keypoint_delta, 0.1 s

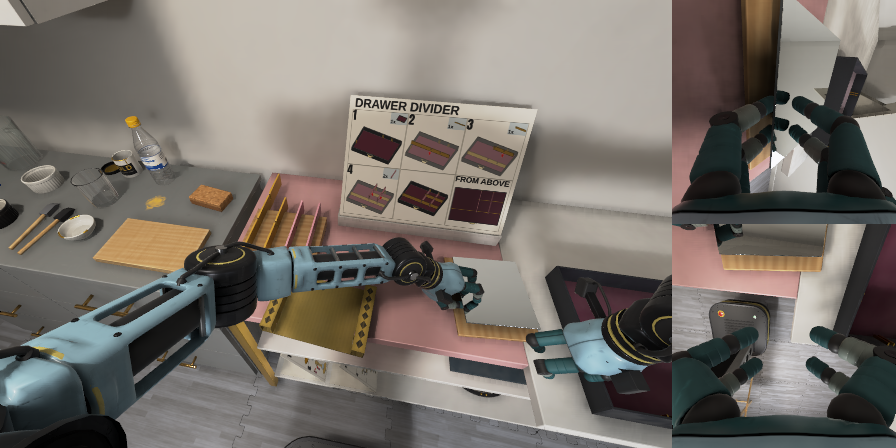R 356 492 136, 1 100 8, 100 0 -6, 46, tips 19 -31 115, 19 32 115, -19 31 115, -19 -31 115. L 288 581 304, 77 64 4, 64 -77 4, 13, tips 19 16 131, 19 -14 131, -19 -15 131, -19 14 131. Base. Head 10 49. Camera 619, 0 75 66, 100 0 0

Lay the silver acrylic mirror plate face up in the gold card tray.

R500500500504500500495500500t500500500i500501500m500500500r500499500 L503478499494506501504494503t500496500i500505500m500504500r500495500 B500500500
